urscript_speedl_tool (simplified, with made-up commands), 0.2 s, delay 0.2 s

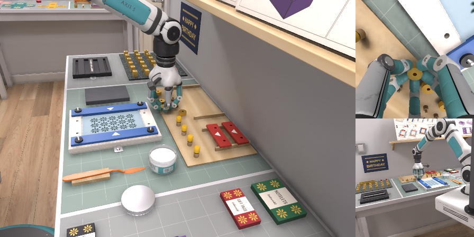R -20 444 756, 0 100 0, -25 0 97, 21, tips 0 -18 146, 17 -6 145, 11 15 145, -11 15 146, -17 -6 145. Base. Camera 462, 3 55 84, 100 -6 0

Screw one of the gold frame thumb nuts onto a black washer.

speedl(in_tool([0.094, -0.048, -0.047, 0.00, 0.00, -0.49]), a=5)
rq_move(245)
set_thumb([0.000, 0.000, 0.000])
set_index([-0.001, -0.003, 0.005])
set_middle([0.000, 0.000, 0.000])
set_ring([0.000, 0.000, 0.000])
set_little([0.000, 0.000, 0.000])
set_base([0.000, 0.000, 0.00])
